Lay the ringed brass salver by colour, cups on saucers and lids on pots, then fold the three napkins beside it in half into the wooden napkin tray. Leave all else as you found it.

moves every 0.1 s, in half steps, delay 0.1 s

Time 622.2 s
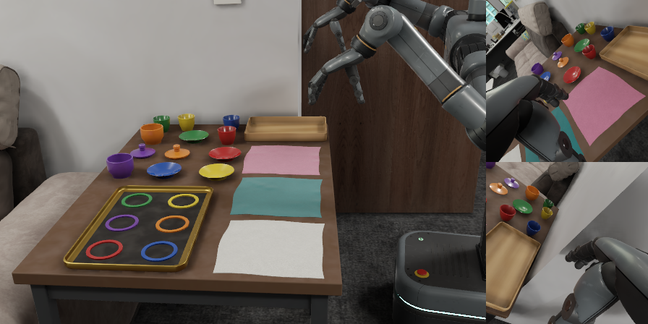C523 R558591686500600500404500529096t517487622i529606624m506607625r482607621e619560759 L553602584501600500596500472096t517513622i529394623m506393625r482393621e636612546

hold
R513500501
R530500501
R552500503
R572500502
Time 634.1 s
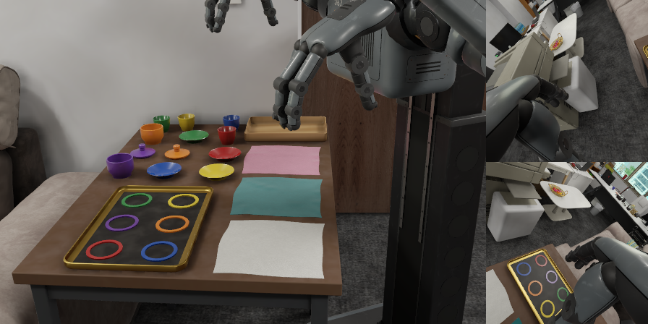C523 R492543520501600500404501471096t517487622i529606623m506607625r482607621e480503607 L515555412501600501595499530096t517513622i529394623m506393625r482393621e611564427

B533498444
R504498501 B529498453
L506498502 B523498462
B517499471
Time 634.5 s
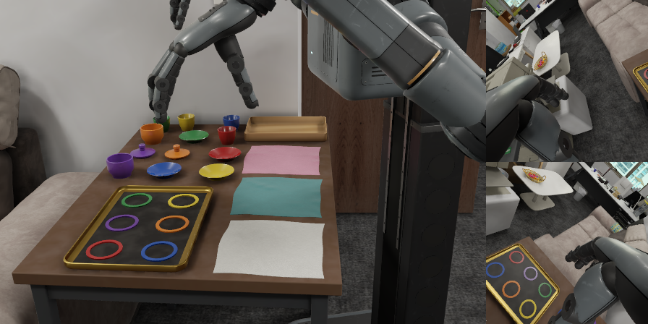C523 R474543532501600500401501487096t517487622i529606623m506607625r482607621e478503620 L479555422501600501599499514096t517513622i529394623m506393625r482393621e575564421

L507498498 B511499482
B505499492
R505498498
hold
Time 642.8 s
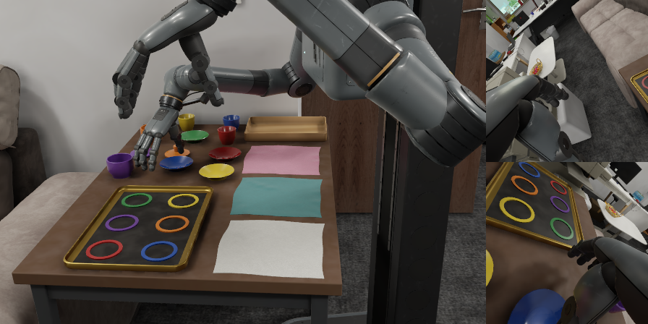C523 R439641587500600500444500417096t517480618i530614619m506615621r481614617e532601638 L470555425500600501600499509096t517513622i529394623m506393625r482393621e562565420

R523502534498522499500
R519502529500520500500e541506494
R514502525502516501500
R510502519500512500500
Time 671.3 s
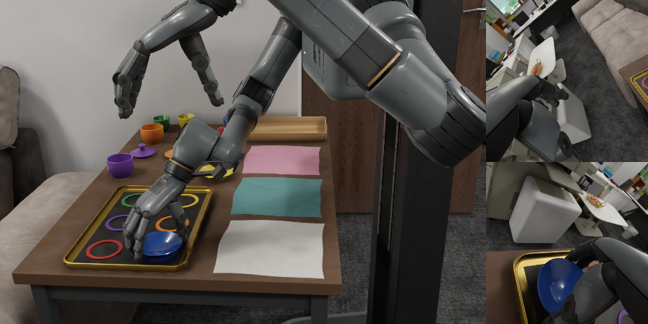C523 R450646486497600498419497442087t519498624i529603624m506599625r483592621e499600587 L471555425500600501600499509096t517513622i529394623m506393625r482393621e562565420

hold
R500500500
R500502500
R500502500
R500502500
R500504500
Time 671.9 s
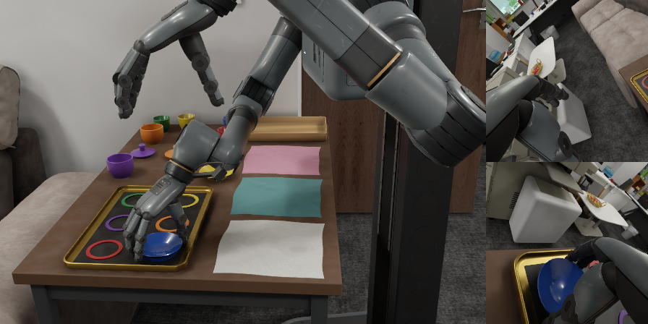C523 R450647486497600498419497442087t519498624i529603624m506599625r483592621e499600587 L471555425500600501600499509096t517513622i529394623m506393625r482393621e562565420

R500500500
Ri500498501m500500499
Rt500504501
hold
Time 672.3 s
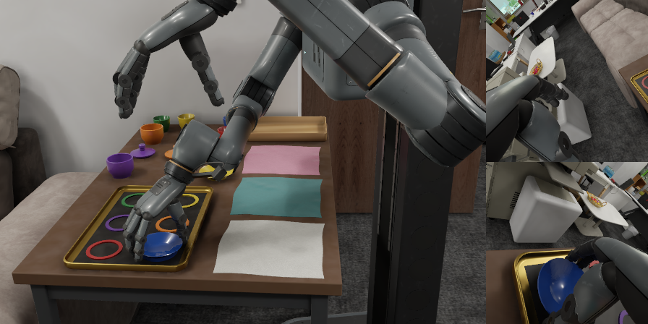C523 R450647486498600498419497442087t519498624i529603624m506599625r483592621e499600587 L471555425500600501600499509096t517513622i529394623m506393625r482393621e562565420

Ri500496501m500499500
Rm500498501
hold
Rt500502500i500499500m500499500
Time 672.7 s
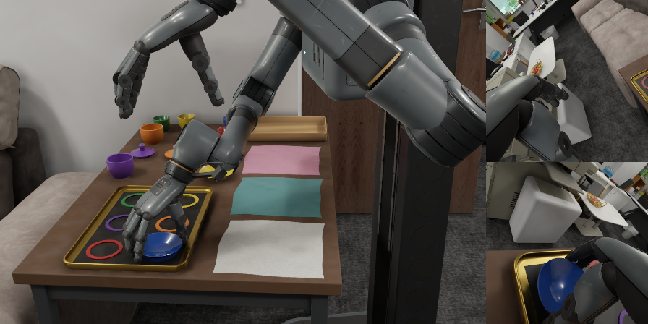C523 R450647486497600498419497442087t519498624i529603624m506600624r483592621e499600587 L471555425500600501600500509096t517513622i529394623m506393625r482393621e562565420

R501500503t500501500i500501500m500500499
Rt500499500i500502500m500502499r500501500
Rt500498501i500502500m500503500r500502500
Rt500497500i500502500m500503500r500503500
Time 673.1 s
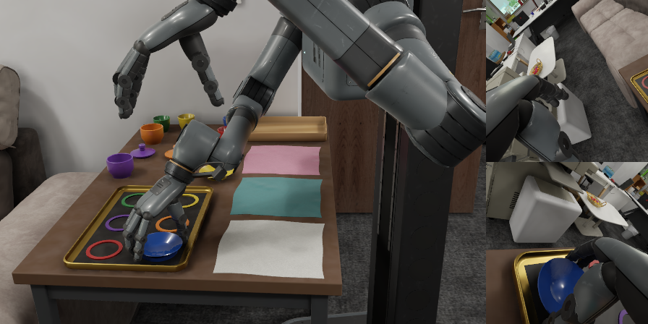C523 R450647486497600498419497442089t519497624i529605624m506601624r483592621e499600587 L471555425500600501600499509096t517513622i529394623m506393625r482393621e562565420

Rt500497500i500502499m500504500r500504500
Rt499489496i501508496m500508499r499511500
Rt499485494i501510495m500509498r499515497
Rt498488495i501510494r499514497
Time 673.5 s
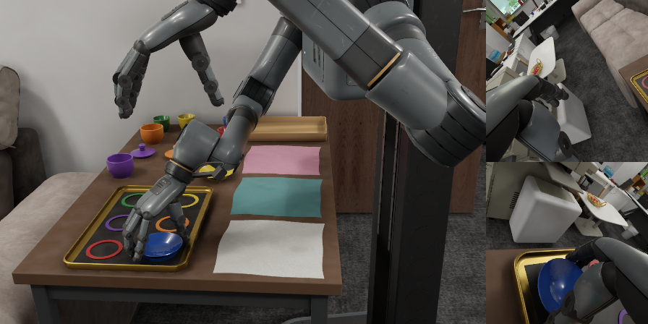C523 R450647486497600498419497442096t519492623i529606623m506606624r483598622e499600587 L471555425500600501600499509096t517513622i529394623m506393625r482393621e562565420

Rt499495498i500504498
Rt499500499i500500499
Rt500500499
Rt500500499i500501499
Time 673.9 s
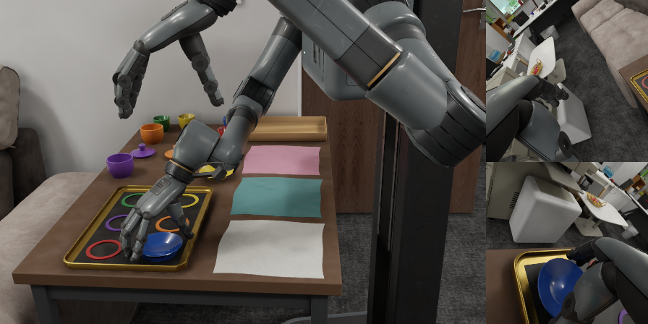C523 R450647486497600498419497442096t517482620i529610622m506612622r482611619e499600588 L471555425500600501600499509096t517513622i529394623m506393625r482393621e562565420

hold
R498498499
R497498497
R497490497
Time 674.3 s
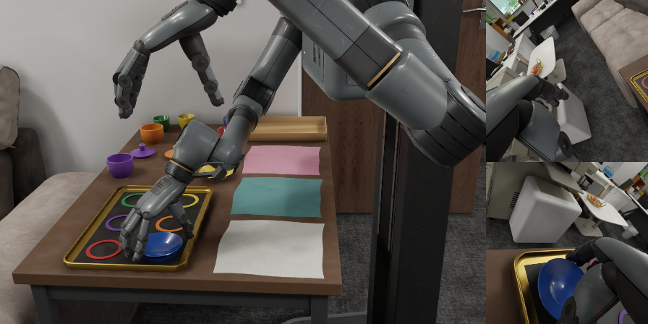C523 R450647486497600498419497442096t517482619i529607623m506612622r482611619e499600587 L471555425500600501600499509096t517513622i529394623m506393625r482393621e562565420

R498480499
R500460504
R503440514
R508446535500498500500
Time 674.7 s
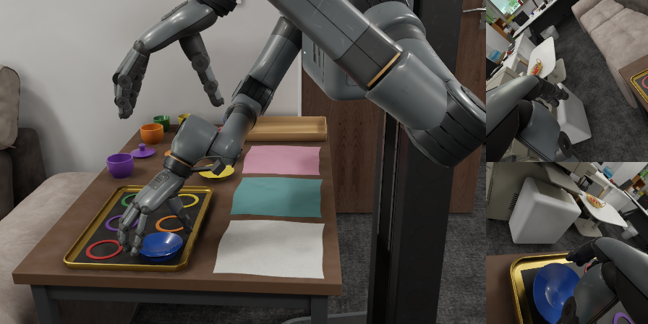C523 R449642486497600498419497442096t517482619i529607623m506612622r482611619e498599587 L471555425500600501600499509096t517513622i529394623m506393625r482393621e562565420

R518468560500494500500
R522488579500494500500
R522498588502494501500e519508586
R525502593502494501500e523504592
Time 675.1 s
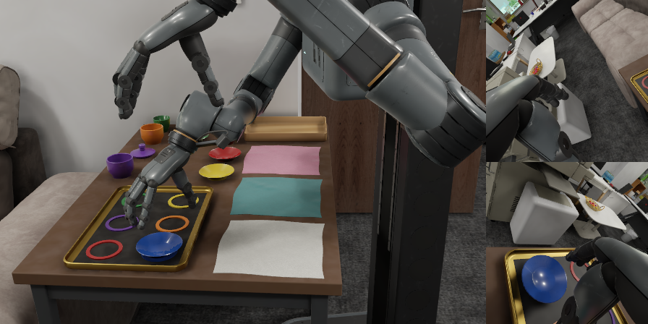C523 R452634497497600497421496439096t517482619i529607623m506612622r482611619e500601599 L471555425500600501600499509096t517513622i529394623m506393625r482393621e562565420

R526502591500494500500e528500590
R524502590501494498500
R524500590501494498500
R526500591502494501500
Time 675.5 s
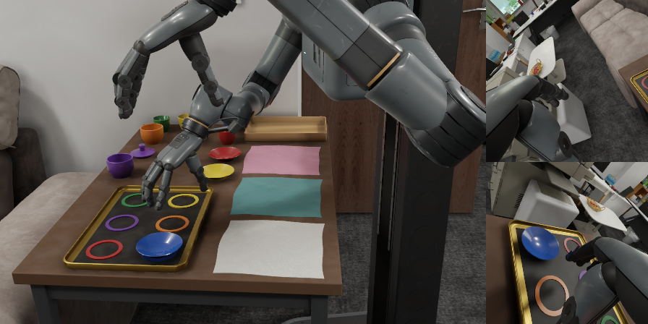C523 R457634517497600497424496436096t517482619i529607623m506612622r482611619e506601619 L471555425500600501600499509096t517513622i529394623m506393625r482393621e562565420

R526502589502494501500
R524502590500494500500
R524502588501494498500
R524500588503494499500e544444583
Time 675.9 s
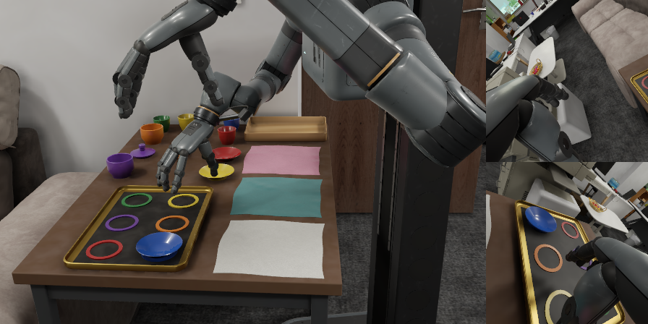C523 R463634538497600497427496432096t517482619i529607623m506612622r482611619e516596639 L471555425500600501600499509096t517513622i529394623m506393625r482393621e562565420

R524500590502494501500e545432583
R524502588500494500500
R526502589501494498500
R526500591501494498500
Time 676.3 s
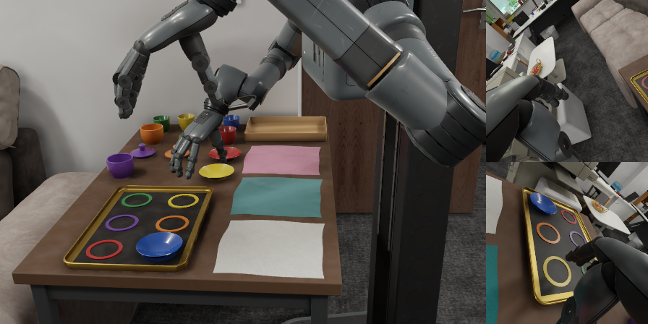C523 R469634560497600497430496428096t517482619i529607623m506612622r482611619e529577660 L471555425500600501600499509096t517513622i529394623m506393625r482393621e562565420

R524500590500494500500
R520506576502494501500
R517516558
R509524533500498500500
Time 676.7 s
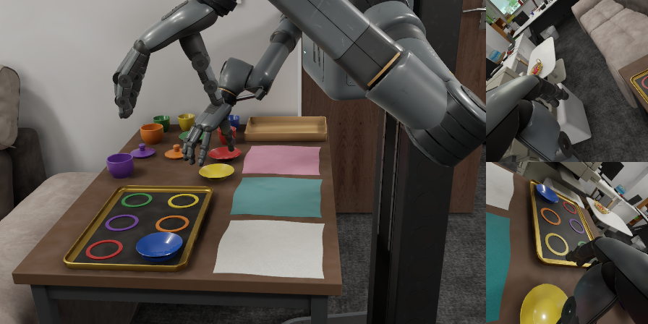C523 R474634576497600497434496425096t517482619i529607623m506612622r482611619e536561668 L471554425500600501600500509096t517513622i529394623m506393625r482393621e562565420

R501532513
R499526502
R500512500
hold
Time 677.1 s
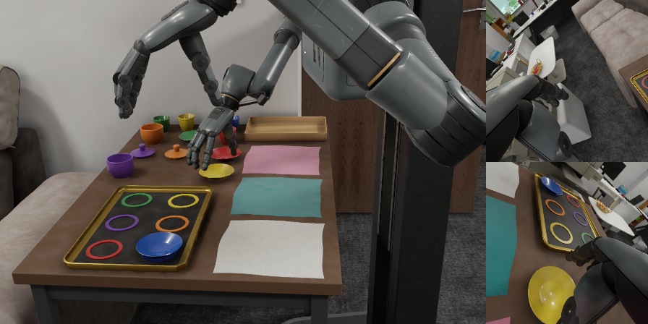C523 R475640581497600497434496425096t517482619i529607623m506612622r482611619e538559669 L471555425500600501600499509096t517513622i529394623m506393625r482393621e562565420

hold
R500506500
R500512500
R499518502
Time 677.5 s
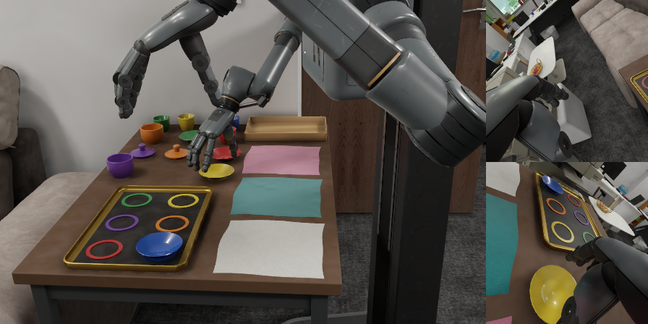C523 R475641581497600497434496425096t517482619i529607623m506612622r482611619e538560669 L471555425500600501600500509096t517513622i529394623m506393625r482393621e562565420

R500522500
R500522500501500498500
R500518500
R500514500
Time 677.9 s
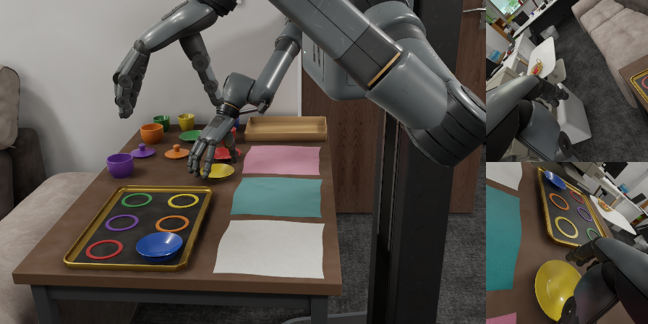C523 R475646581498600497434497425096t517482619i529607623m506612622r482611619e539563668 L471555425500600501600500509096t517513622i529394623m506393625r482393621e562565420

R502512501
hold
Ri500504498
Ri500504497
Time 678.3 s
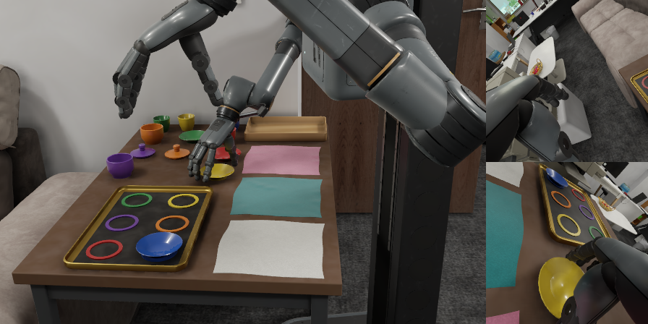C523 R475648581498600497434497425096t517482619i529608623m506612622r482611619e539565667 L471555425500600501600500509096t517513622i529394623m506393625r482393621e562565420

Ri501505496
Rt500503502i500502499m500496501r500496501
Rt501507503i500498501
Rt500504502i500497501m500496501r500496501
Rt500503501i500496502m500496501r500496501
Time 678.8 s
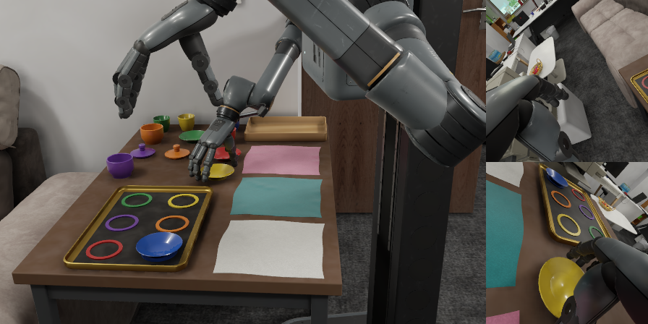C523 R475648581498600497434497425096t517484620i530611621m506610623r482609619e539565667 L471555425500600501600499509096t517513622i529394623m506393625r482393621e562565420

Rt500502501i500498501m500496501r500496501
Ri500502500m500496501r500496501
Rt501504501m500496500r500496501
Rt501504501m500496501r500496501
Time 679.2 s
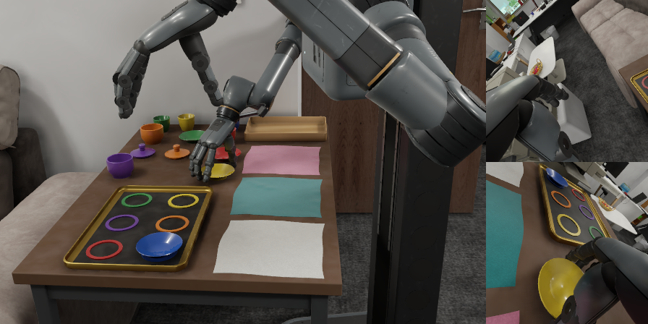C523 R475648581498600497434497425096t517488622i529607623m506605624r482604620e539565667 L471555425500600501600499509096t517513622i529394623m506393625r482393621e562565420

Rt501505501m500496500r500496501
Rt501506501m500497501r500496501
Rt501506501m500497501r500496501
Rt501506501
Rt500505501m500499500r500498500
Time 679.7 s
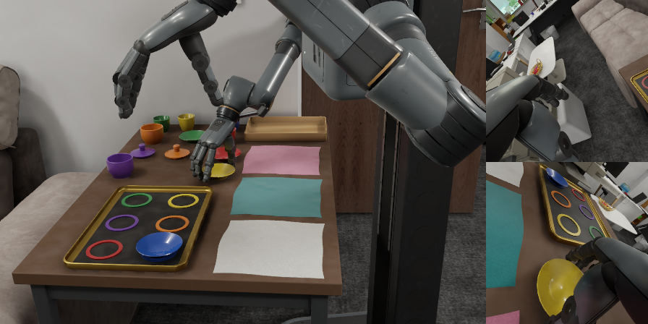C523 R475648581498600498434497425092t519495623i529607623m506601625r483598622e539565667 L471555425500600501600499509096t517513622i529394623m506393625r482393621e562565420

Rt500506501
Rt500506501r500499500
Rm500498500r500499500
Rm500497500
Rt500503500m500496501r500499500
Ri500497501m500496500
Ri500502499r500499500
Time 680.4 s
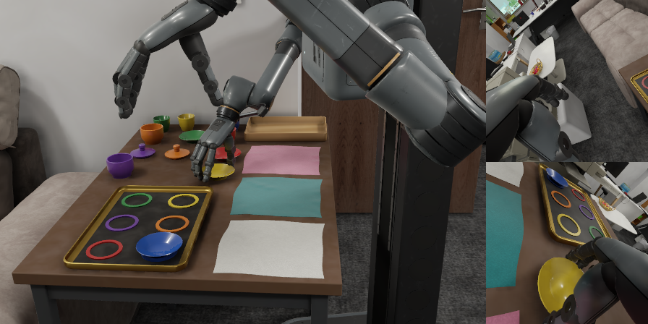C523 R475648581498600498434497425088t519500624i529607623m506601624r483596622e539565667 L471555425500600501600499509096t517513622i529394623m506393625r482393621e562565420

Ri500502499m500496500
Rt500503500i500502499m500496500
hold
hold
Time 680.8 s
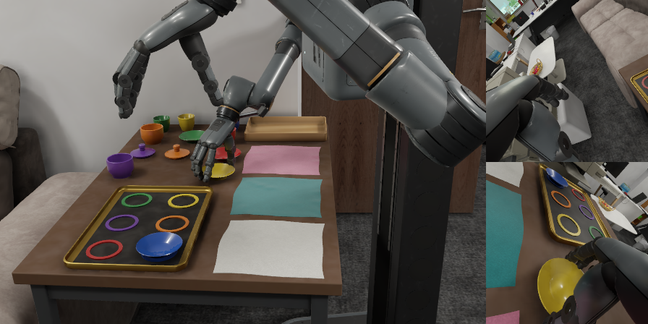C523 R475648581498600497434497425087t519499624i529606624m506600624r483595622e539565667 L471555425500600501600499509096t517513622i529394623m506393625r482393621e562565420

Rr500499500
hold
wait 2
R500498500
R500494500
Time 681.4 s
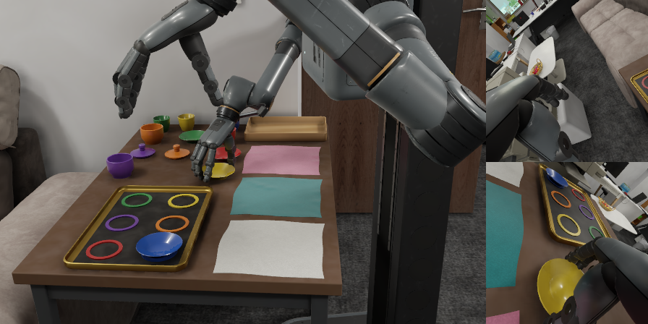C523 R475647581498600497434497425087t519499623i529605624m506600624r483594622e539565667 L471555425500600501600499509096t517513622i529394623m506393625r482393621e562565420

R500490500
R500486500
R500478500i500501500m500499501
R499470497
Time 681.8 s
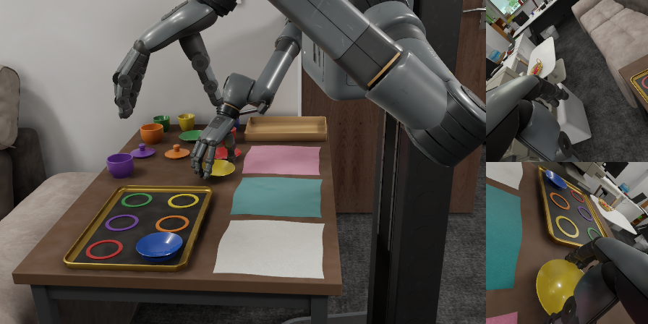C523 R475645581498600498434497425087t519499623i529605624m506600624r483594622e539564668 L471555425500600501600499509096t517513622i529394623m506393625r482393621e562565420

R493464485500502500500i500502499m500498501
R485464471500504500500
R477478453500506500500m500496500
R469492439500508500500
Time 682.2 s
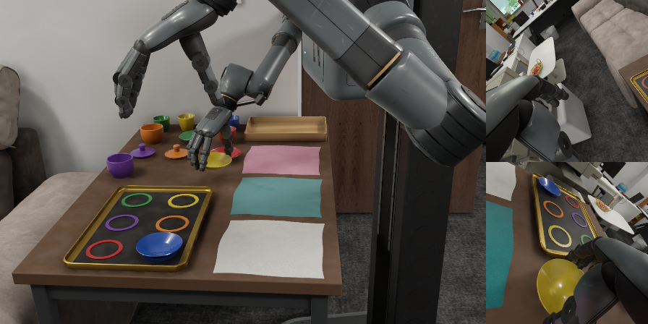C523 R473638576498600498433497426087t519500623i529606623m506601625r483594622e536563668 L471554425500600501600500509096t517513622i529394623m506393625r482393621e562565420

R465498433500510500500
R466500432500510500500
R467498430499508502500
R466498432499508502500
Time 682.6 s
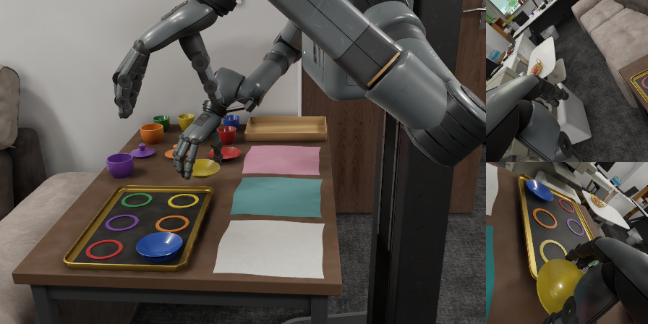C523 R465638561498600498428497431088t519499623i529607623m506600625r483594622e529580659 L470555425500600501600499509096t517513622i529394623m506393625r482393621e562565420

R465498433499510502500
R467500434500508500500
R473502443500508500500
R478504455
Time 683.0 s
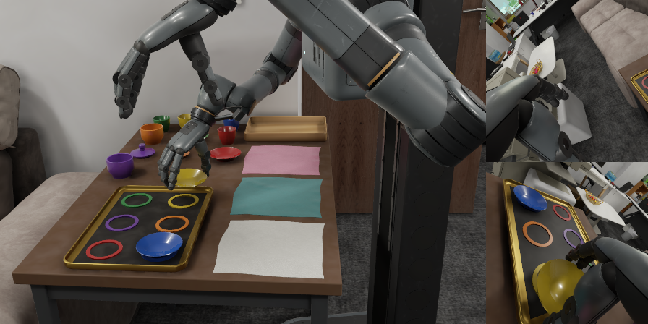C523 R458638547498600498423497436088t519499623i529607623m506600625r483594622e520593645 L471555425500600500600500509096t517513622i529394623m506393625r482393621e562565420

R488514474499502502500
R495520492e497506492
R500514500
hold
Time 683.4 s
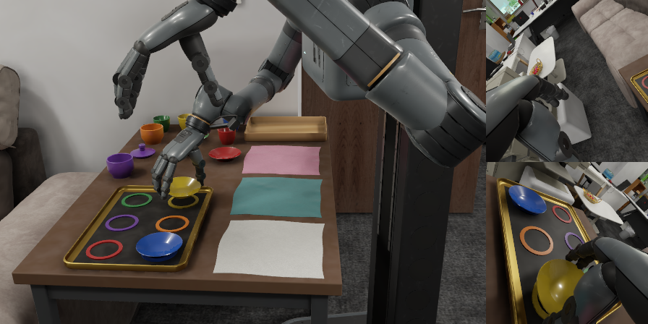C523 R456641542497600499422496437088t519499623i529607623m506600625r483594622e516597638 L471555425500600501600499509096t517513622i529394623m506393625r482393621e562565420

hold
R500500500
hold
R500504500
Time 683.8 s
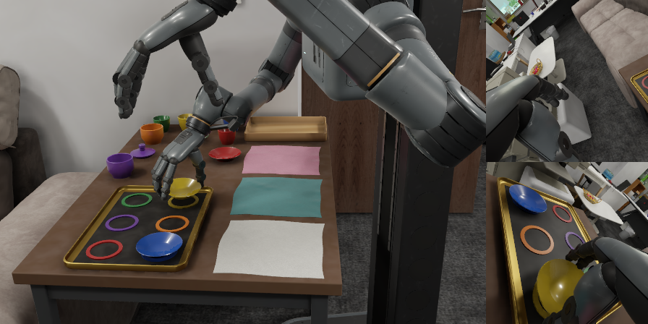C523 R456641542497600498422496437088t519499623i529607623m506600625r483594622e517597639 L471555425500600501600499509096t517513622i529394623m506393625r482393621e562565420

R500508500
R502510501
R502510501
R500510500
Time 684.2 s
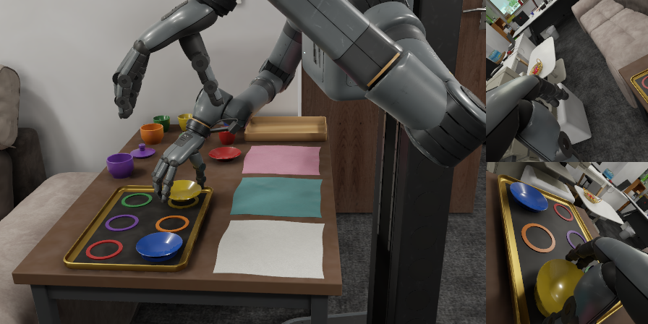C523 R456643542497600498422496437088t519499623i529607623m506600625r483594622e517597638 L470555425500600501600499509096t517513622i529394623m506393625r482393621e562565420

R500510500
R500510500500502500500
R500510500
R500508500
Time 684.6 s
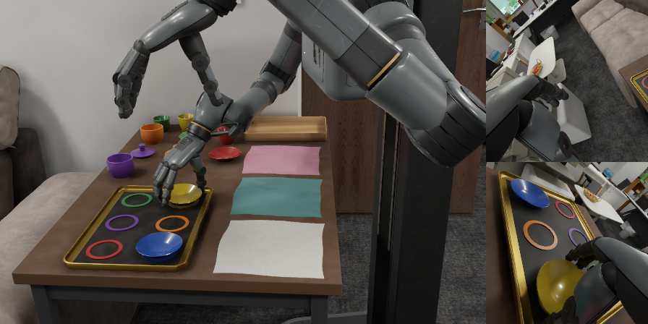C523 R456645542497600498422496438088t519499623i529607623m506600625r483594622e518598638 L470555425500600501600499509096t517513622i529394623m506393625r482393621e562565420

R500506500
R500506500
hold
R500500500m500499500
Rm500498500
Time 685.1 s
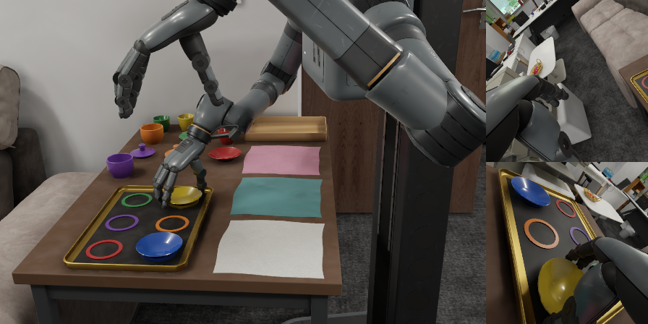C523 R456647542497600498422496438088t519499623i529607623m506600625r483594622e518598638 L471555425500600501600500509096t517513622i529394623m506393625r482393621e562565420

hold
Rm500497500
Rm500496500
hold
Rt500502500m500498500
Rt500501500m500500501
Rt500499500i500501499m500501500r500501500
Rt500498500i500502499m500502500r500502500
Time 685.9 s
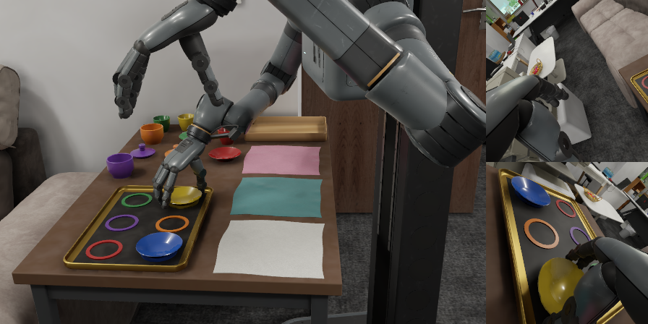C523 R456647542497600498422496438088t519499623i529607623m506600624r483594622e518598638 L471555425500600501600499509096t517513622i529394623m506393625r482393621e562565420

Rt500497500i500503498m500502500r500503500
Rt500497500i500504498m500503500r500504500
Rt500491499i501508495m500507499r499508500
Rt499484495i501513491m500512495r499515496
